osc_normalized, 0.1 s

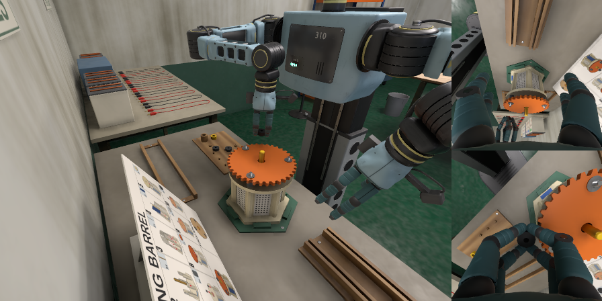R 289 14 201, 0 -1 -100, 63 78 0, 0, tips 19 -7 130, 19 7 130, -19 6 130, -19 -6 130. L 319 331 215, 7 -42 -91, 98 17 0, 112, tips 19 66 131, 19 -66 131, -19 -66 131, -19 66 131. Base. Camera 704 511 538, -42 -73 -54, -86 50 -1

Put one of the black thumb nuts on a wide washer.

[0.004, 0.150, 0.043, -0.001, -0.004, 0.135, 1.00, 0.000, -0.007, 0.000, 0.000, 0.000, 0.000, 0.000, 0.000, 0.000, 0.000, -0.014, 0.003, 0.000, 0.000, 0.000, 0.000, 0.000, 0.000, -1.00, 0.000, 0.000, 0.000, 0.000, 0.000, 0.000, 0.000, 0.000, 0.000, 0.000, 0.000, 0.000, 0.000, 0.000, 0.000]
